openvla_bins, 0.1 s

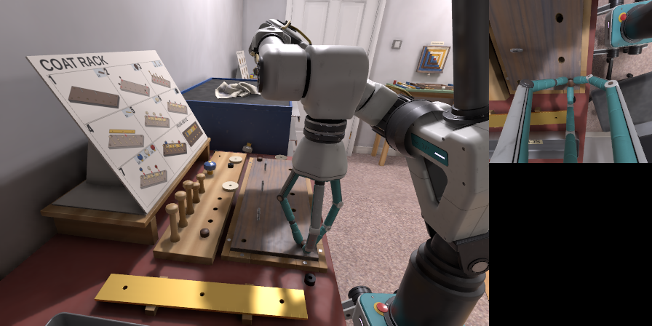R 114 145 474, -2 91 42, 79 28 -55, 13, tips 0 -13 199, 12 7 199, -11 6 200. Base. Camera 362, 3 -91 -42

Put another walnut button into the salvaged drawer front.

128 128 128 128 128 128 24 128 127 128 128 128 128 127 129 128 128 128 128
